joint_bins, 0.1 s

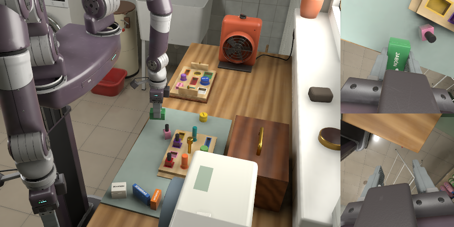R joints 58 29 29 108 0 14 -93, 234 -470 1062, 0 0 -100, 57 -82 0, 60. L joints -9 21 77 87 -4 -5 26, 277 153 941, 0 0 -100, 23 -97 0, 37. Torso joints 921. Base. Camera 635 -853 1722, -23 77 -60, 95 30 1

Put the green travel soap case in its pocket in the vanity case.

128 128 128 128 128 128 127 163 146 121 129 128 127 134 124 1 128 128 128 128
